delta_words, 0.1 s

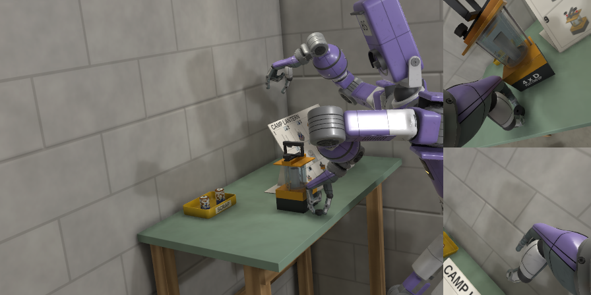R 181 262 1987, -32 94 12, -88 -34 33, 28, tips 16 17 124, 15 77 126, 6 44 74, -10 40 66. L 252 623 1600, -6 98 -17, 94 0 -34, 9, tips 15 -30 124, 15 -65 125, 6 -44 65, -10 -41 57. Base. Camera 643, -2 23 97, 99 11 0

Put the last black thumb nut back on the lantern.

R right 0 close 1t500500500i500500500m500500500r500500500 L up 28 close 9t501482494i502518494m500499498r500499499 B500500500
